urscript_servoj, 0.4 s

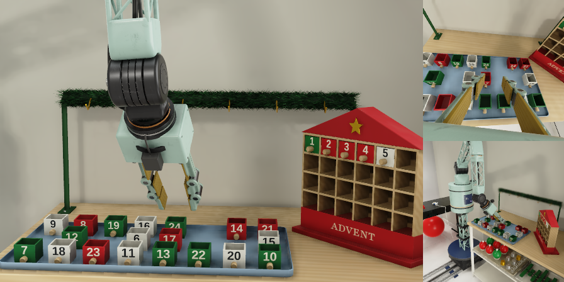R joints 25 59 116 71 44 5, 674 -54 132, 13 66 -74, 99 -16 3, 54. Torso joints 341. Base. Camera 796 -1362 448, -4 99 -15, 100 4 1
servoj([0.4318, 1.0256, 2.0333, 1.2414, 0.7593, 0.0798])
rq_move(177)
set_torso([0.341])
set_base([0.000, 0.000, 0.0000])

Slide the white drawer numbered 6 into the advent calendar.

servoj([0.4622, 1.0689, 2.0919, 1.1540, 0.7260, -0.0265])
set_base([0.000, 0.000, 0.0001])
